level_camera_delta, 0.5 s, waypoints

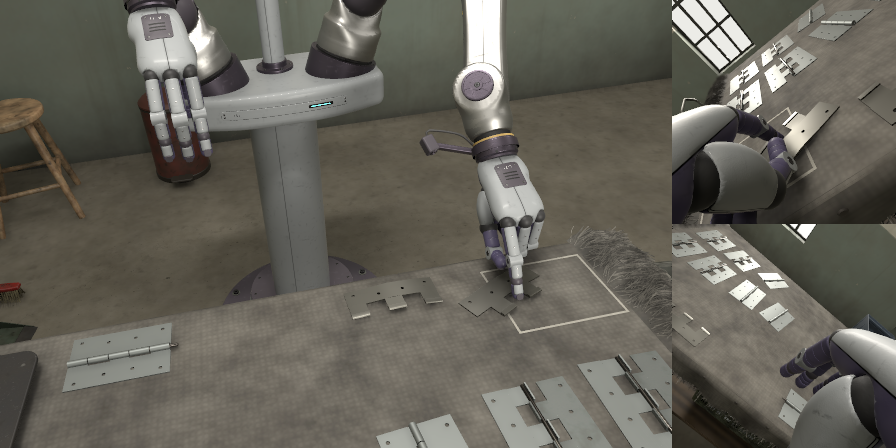R -211 322 696, 0 100 0, 28 0 -96, 106, tips 16 -12 136, 28 115 137, 6 116 138, -18 116 134. L 208 534 637, 3 99 -13, -22 14 96, 0, tips 36 -86 104, 29 -124 133, 5 -28 83, -11 -25 77. Camera 533, -3 58 82, 100 6 0

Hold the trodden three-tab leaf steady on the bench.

L499461497500500500500t501500500i500501500m500500500r500500500
